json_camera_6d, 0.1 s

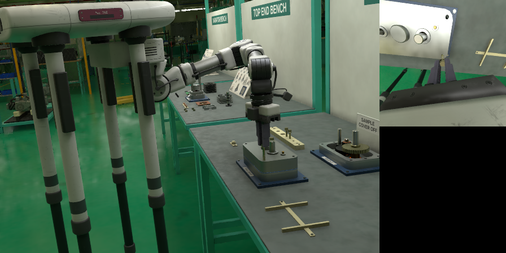R 227 48 1218, 9 97 24, 47 17 -87, 12. Base. Camera 1309, -9 -97 -23
{"arm": {"position": [0.227, 0.048, 1.218], "rotation": [0.880, -0.185, 0.438, 0.468, 0.170, -0.867], "gripper": 0.012}, "base": [0.000, 0.000, 0.000]}

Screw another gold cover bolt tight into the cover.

{"arm": {"position": [0.227, 0.059, 1.220], "rotation": [0.880, -0.185, 0.439, 0.468, 0.171, -0.867], "gripper": 0.000}, "base": [0.000, 0.000, 0.000]}
